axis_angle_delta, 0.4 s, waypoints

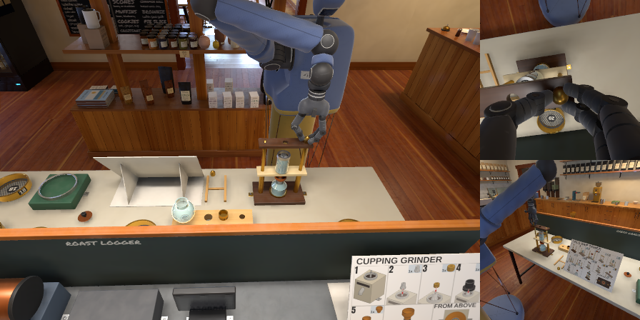R 635 -170 1141, 1 0 -100, 25 97 0, 13, tips 0 -21 175, 15 14 177, -15 14 177. Base. Camera 1480 -507 1763, -76 6 -65, 7 100 1

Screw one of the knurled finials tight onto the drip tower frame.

position: 0.0 0.0 1.5; rotation: 0.11 0.12 0.99 0.5; gripper: 1.9; thumb: 0.0 -0.4 0.0; index: 0.0 0.4 0.0; middle: 0.0 0.4 0.0
base: 0.0 0.0 0.0
